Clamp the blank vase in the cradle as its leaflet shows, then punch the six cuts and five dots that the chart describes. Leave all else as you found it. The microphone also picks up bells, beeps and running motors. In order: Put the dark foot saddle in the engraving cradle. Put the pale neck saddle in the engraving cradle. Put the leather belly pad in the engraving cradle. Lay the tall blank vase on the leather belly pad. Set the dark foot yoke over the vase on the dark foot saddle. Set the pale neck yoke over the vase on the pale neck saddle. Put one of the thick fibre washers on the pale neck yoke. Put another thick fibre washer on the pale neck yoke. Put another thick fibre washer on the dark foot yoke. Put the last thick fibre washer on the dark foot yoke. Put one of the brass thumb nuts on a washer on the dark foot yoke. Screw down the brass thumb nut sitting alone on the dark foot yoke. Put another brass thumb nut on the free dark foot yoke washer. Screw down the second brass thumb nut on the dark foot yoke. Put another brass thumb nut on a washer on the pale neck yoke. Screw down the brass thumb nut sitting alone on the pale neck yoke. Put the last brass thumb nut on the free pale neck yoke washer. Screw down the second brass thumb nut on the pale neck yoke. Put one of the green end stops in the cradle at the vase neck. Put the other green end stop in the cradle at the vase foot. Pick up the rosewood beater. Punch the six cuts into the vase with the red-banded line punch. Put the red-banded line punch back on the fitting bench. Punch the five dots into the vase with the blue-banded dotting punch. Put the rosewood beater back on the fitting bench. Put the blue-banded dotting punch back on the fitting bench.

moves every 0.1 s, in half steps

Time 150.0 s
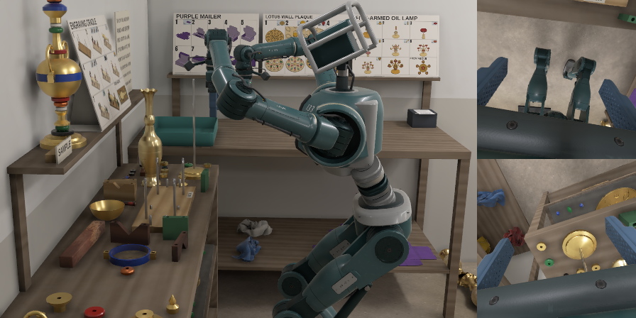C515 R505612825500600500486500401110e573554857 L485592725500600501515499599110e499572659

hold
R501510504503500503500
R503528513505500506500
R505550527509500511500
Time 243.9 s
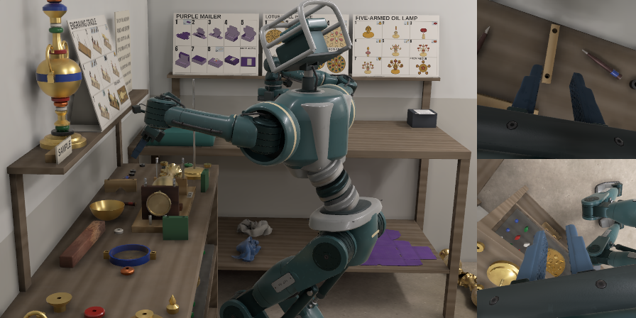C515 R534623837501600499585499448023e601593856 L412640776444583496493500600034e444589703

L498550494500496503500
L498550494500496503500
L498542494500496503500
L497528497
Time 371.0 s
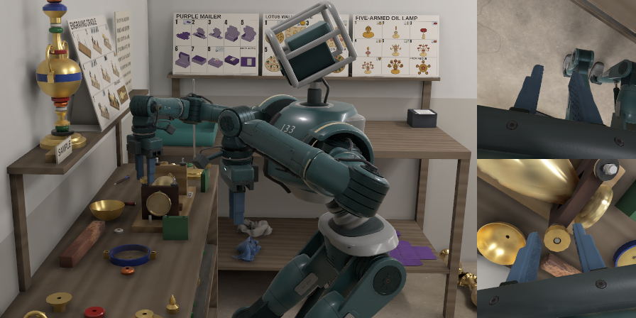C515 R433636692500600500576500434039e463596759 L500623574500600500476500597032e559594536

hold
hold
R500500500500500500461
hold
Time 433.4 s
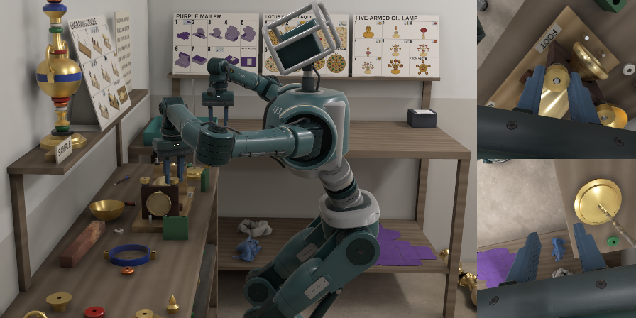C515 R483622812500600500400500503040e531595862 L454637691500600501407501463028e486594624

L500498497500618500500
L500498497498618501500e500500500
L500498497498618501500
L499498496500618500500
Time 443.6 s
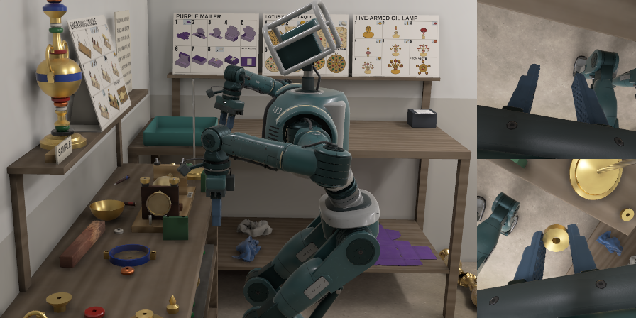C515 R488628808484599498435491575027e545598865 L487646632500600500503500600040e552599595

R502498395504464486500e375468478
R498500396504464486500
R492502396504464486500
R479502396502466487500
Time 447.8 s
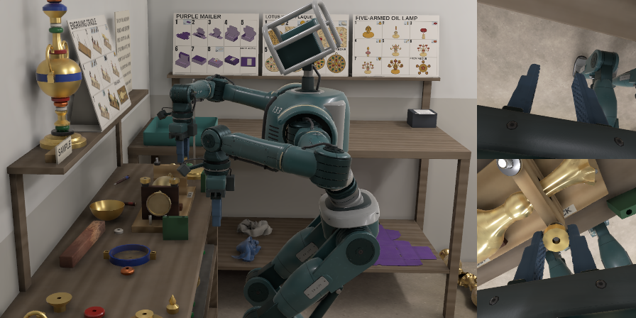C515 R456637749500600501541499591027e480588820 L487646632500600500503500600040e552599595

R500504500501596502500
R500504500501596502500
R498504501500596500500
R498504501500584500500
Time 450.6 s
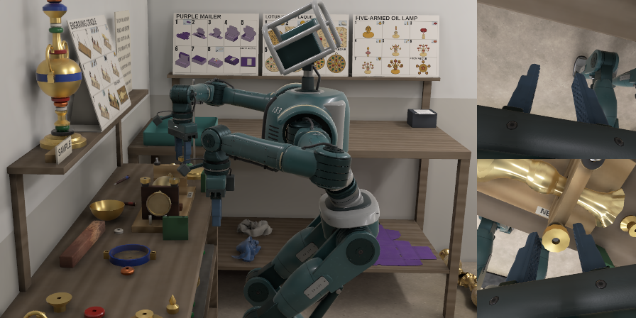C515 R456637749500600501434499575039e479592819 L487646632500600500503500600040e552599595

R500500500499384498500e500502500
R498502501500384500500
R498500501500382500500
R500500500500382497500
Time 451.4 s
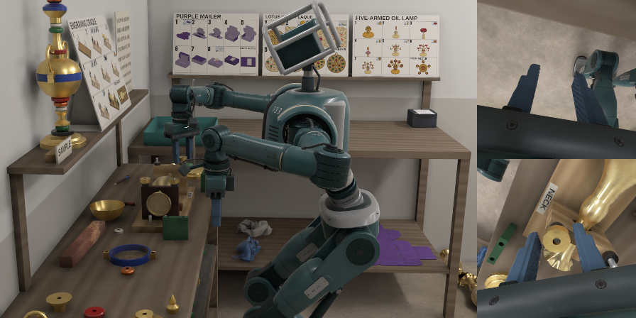C515 R455637749500600501433501426039e479595819 L487646632500600500503500600040e552600595

R500500500500386500500
R500500500500384500500
R499500498502392499500
R499500498500430497500
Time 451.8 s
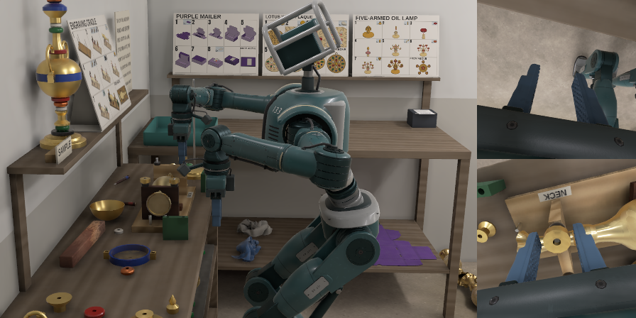C515 R455637749500600501507501400039e478597819 L487646632500600500503500600040e552600595

R500500500500472500500
hold
R500500500500500500461
hold
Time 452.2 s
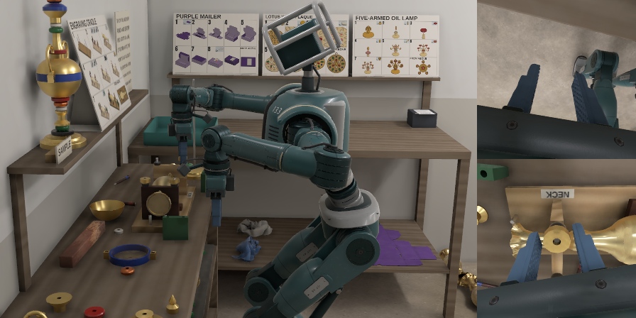C515 R455637749500600501519501402034e478597819 L487646632500600500503500600040e552600595

hold
hold
R500500500500508500500
R500500500500548500500e501490502
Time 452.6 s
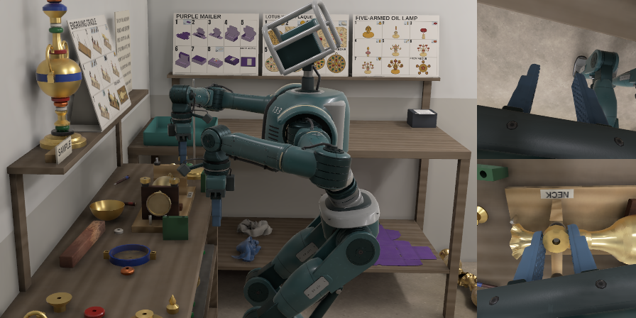C515 R455637749500600501517501402028e478597819 L487646632500600500503500600040e552600595

R500500500501590502500
R500500500501612502500
R501500502501614502500
R501500502500616503500
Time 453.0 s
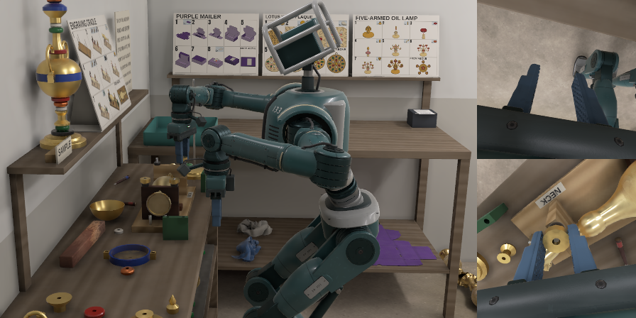C515 R455637749500600501449501414028e479595819 L487646632500600500503500600040e552599595

R501500502500616503500
R501500502501616502500
R501500502501618502500
R501500502501618502500
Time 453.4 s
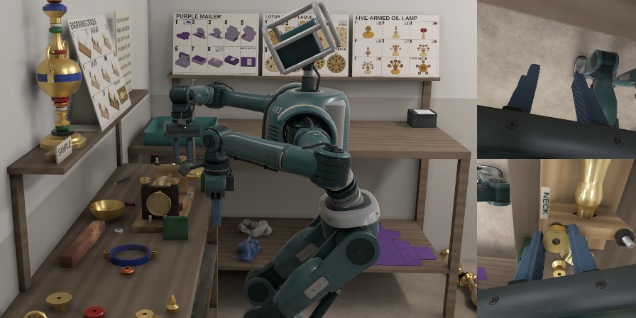C515 R456637749500600501402501481028e479594819 L487646632500600500503500600040e552599595

R501500502500616503500e503488503
R501500502500616503500
R500500500501616502500
R502500499501618502500
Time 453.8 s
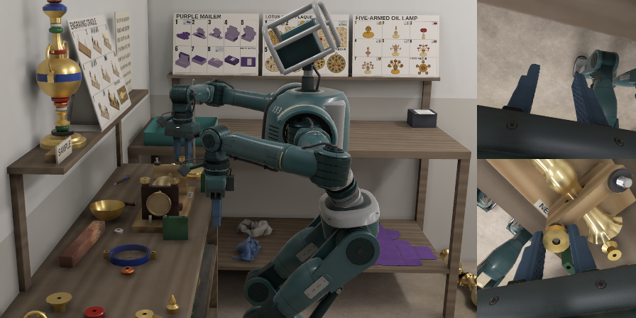C515 R456637749501600501420500560028e479593819 L487646632500600500503500600040e552599595

R500500500501616502500
R500500500501616502500
R500500500501616502500
R500500500501614502500e503482500
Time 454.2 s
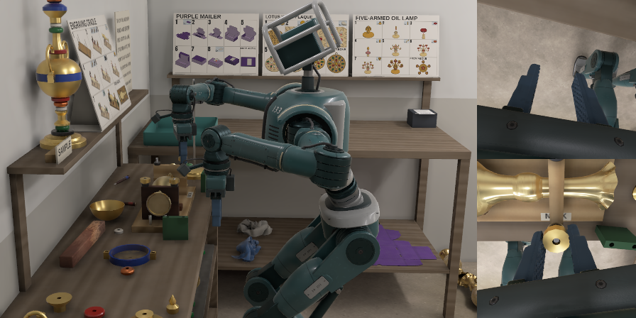C515 R456637749500600500490500599028e479591820 L487646632500600500503500600040e552599595

R500500500501618502500
R500500500501616502500
R500500500501618502500
R500500500501616502500
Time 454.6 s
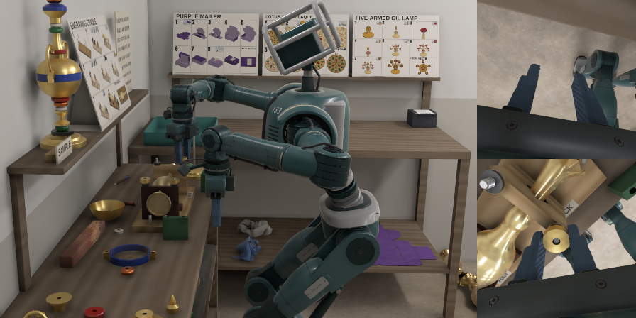C515 R456637749500600500568500574028e480588820 L487646632500600500503500600040e552599595

R500500500501608502500
R500498500500568500500
R500498500500528500500
hold
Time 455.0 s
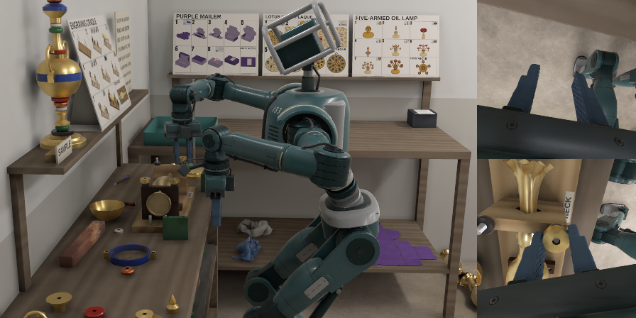C515 R456637749500600501595500531028e480587819 L487646632500600500503500600040e552599595

hold
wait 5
R500496500500500500515
R500496500500500500511
hold
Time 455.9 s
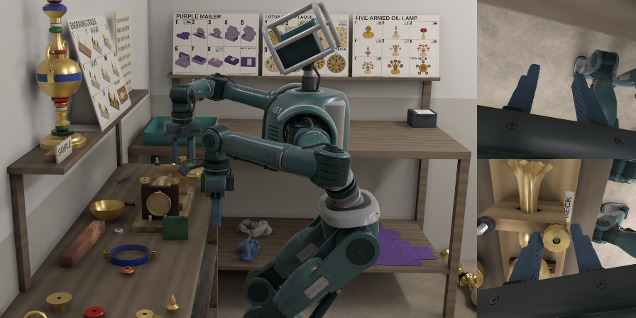C515 R456637749500600501595500530038e480587819 L487646632500600500503500600040e552599595

hold
R500502500500474500500
R500502500502430499500
R500500500502398499500
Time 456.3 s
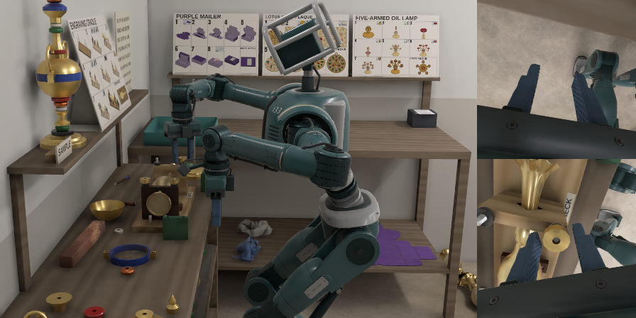C515 R456637749500600501586499550039e480588819 L487646632500600500503500600040e552599595

R500500500499386498500
R501500502499384498500
R501500502499382498500
R501500502500382500500
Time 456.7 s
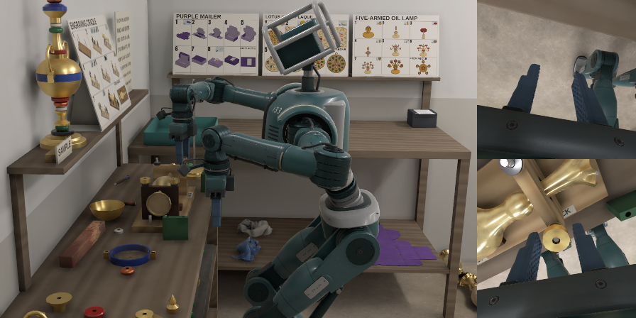C515 R456637749500600501521499598039e479590819 L487646632500600500503500600040e552599595

R501500502500384500500
R500500500500384497500e499504498
R498500501500384497500
R498500501499384498500
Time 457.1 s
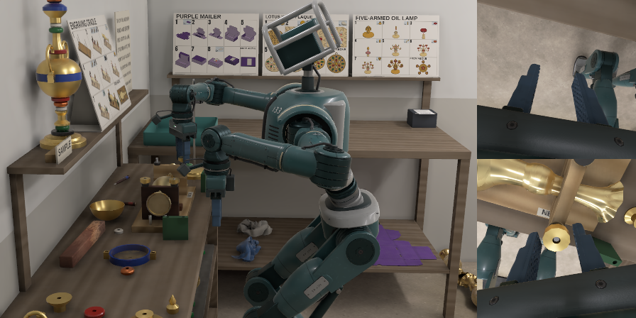C515 R456637749500600501442499582039e479592819 L487646632500600500503500600040e552599595

R498500501499382498500
R500500500499386498500
R500502500500384500500
R500502500500382500500
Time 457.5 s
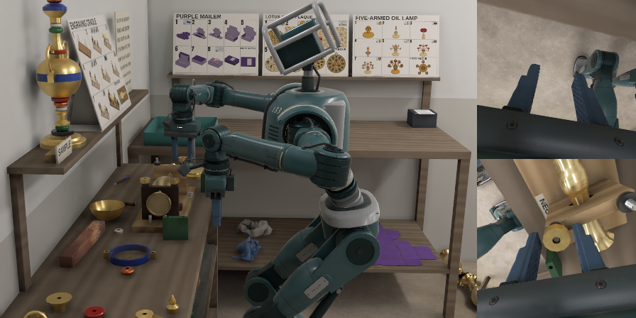C515 R456637750500600501401500512039e479594819 L487646632500600500503500600040e552599595

R499500498499382498500
R499498498500386497500
R500500500502384499500
R500500500500382500500
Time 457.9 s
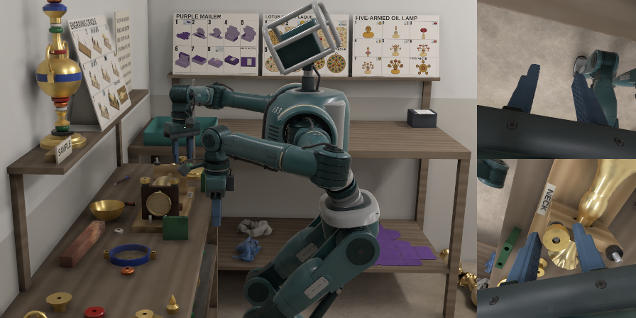C515 R455637749500600501424501435039e479595819 L487646632500600500503500600040e552599595

R500500500499382498500e500502500
R499500498500384497500
R499500498500384497500
R499500498499410498500
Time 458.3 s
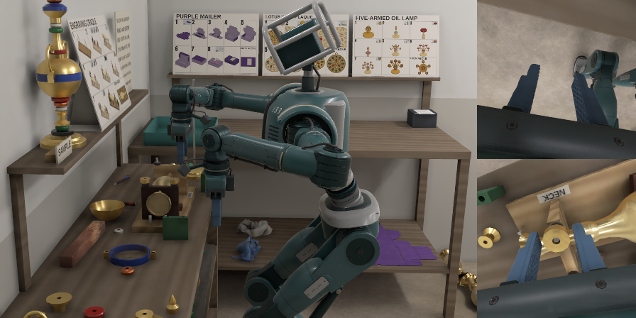C515 R455637749500600501499501400039e478596818 L487646632500600500503500600040e552599595

R500500500500454500500
hold
R500500500500498500500
R500500500500500500461
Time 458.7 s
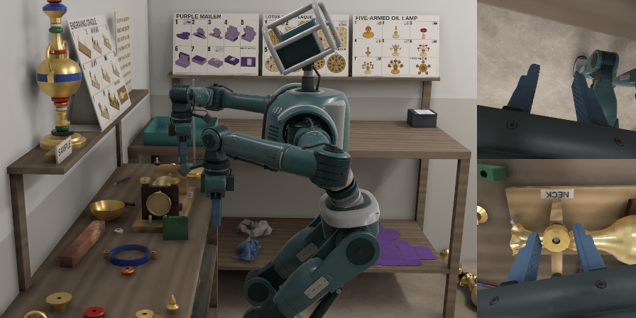C515 R455637749500600501519501402039e478597818 L487646632500600500503500600040e552599595

hold
hold
hold
hold
hold
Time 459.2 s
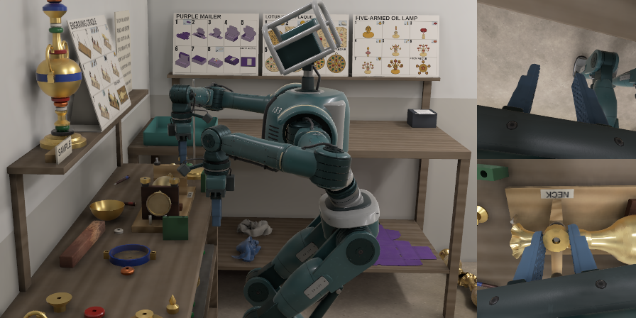C515 R455637749500600501519501402028e478597818 L487646632500600500503500600040e552599595

R500500500500526500500
R498500501500570500500
R500500500500602503500
R501500502500614503500
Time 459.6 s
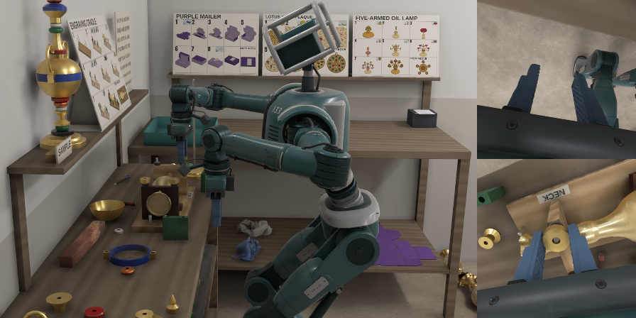C515 R455637749500600501477501403028e479596819 L487646632500600500503500600040e552599595

R500500500501616502500e501488502
R501500502500616500500
R501500502500616503500
R501500502501618502500
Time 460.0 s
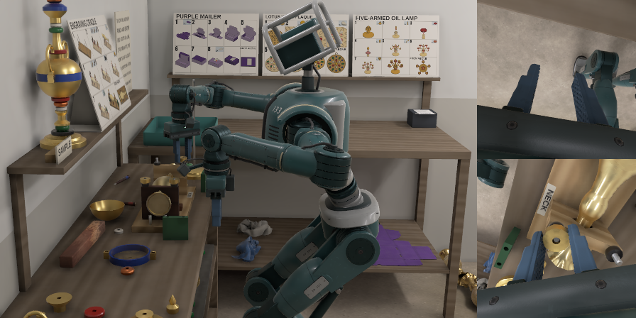C515 R455637749500600501413501451028e479594819 L487646632500600500503500600040e552599595

R501500502501618502500
R500500500501614502500
R500500500501614502500
R501500502500616503500
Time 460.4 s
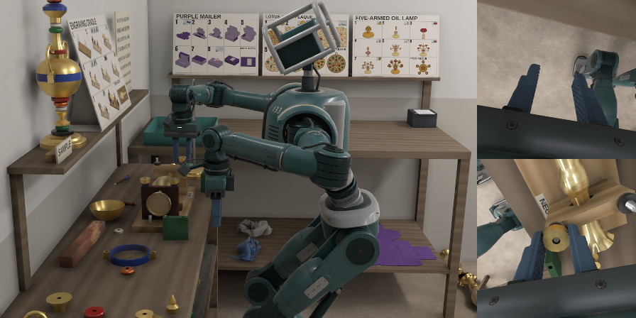C515 R456637749501600501405501532028e479594819 L487646632500600500503500600040e552599595

R501500502500618503500e504486505
R500500500503618503500
R500500500503614500500
R500500500501616502500
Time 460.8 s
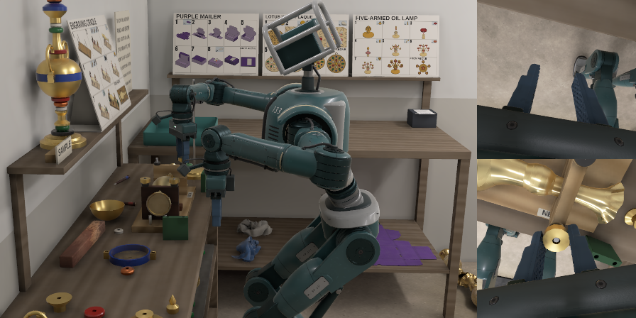C515 R456637749501600501460500591028e479591820 L487646632500600500503500600040e552600595

R500498500501618502500
R500498500501618502500
R500498500501618502500
R500498500501618502500
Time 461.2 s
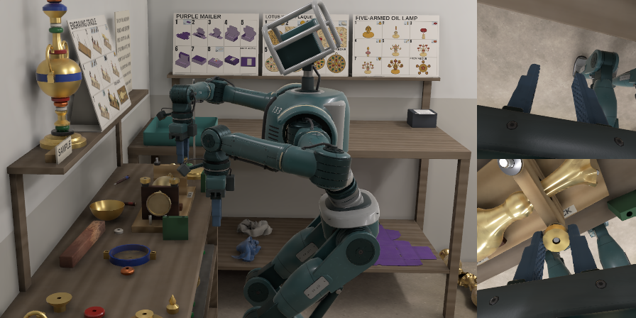C515 R456637749500600500542500591028e480590820 L487646632500600500503500600040e552600595

R500498500503614500500e500482494
R500498500503616500500
R500498500501592502500
R500498500501548502500
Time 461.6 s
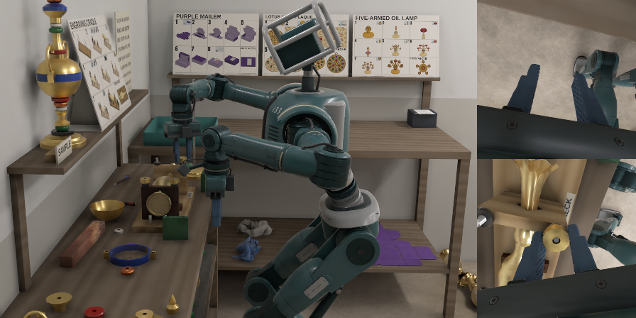C515 R456637749500600501593500536028e480587819 L487646632500600500503500600040e552599595

hold
hold
hold
R500498500500500500515
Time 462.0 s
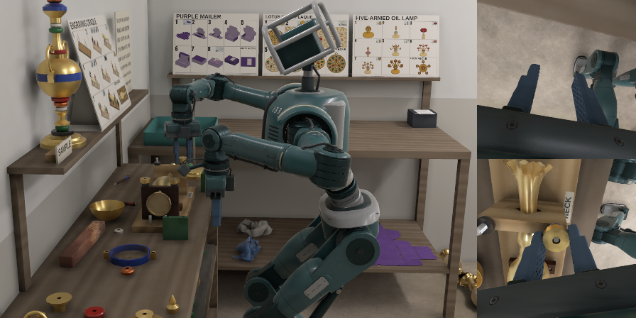C515 R456637749500600501595500530028e480587819 L487646632500600500503500600040e552599595

R500498500500500500511
hold
hold
R500502500500474500500
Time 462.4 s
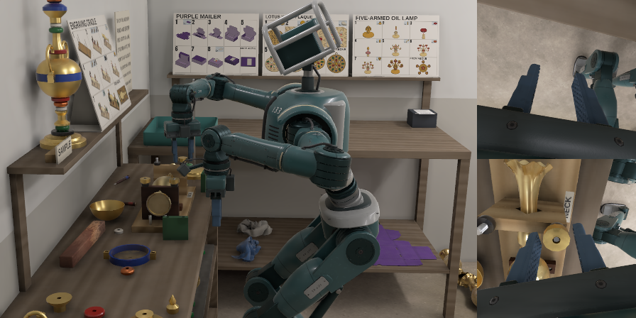C515 R456637749500600501595500530039e480587819 L487646632500600500503500600040e552599595

R500500500499430498500
R501500502499398498500
R501500502500386500500
R501502502500384500500
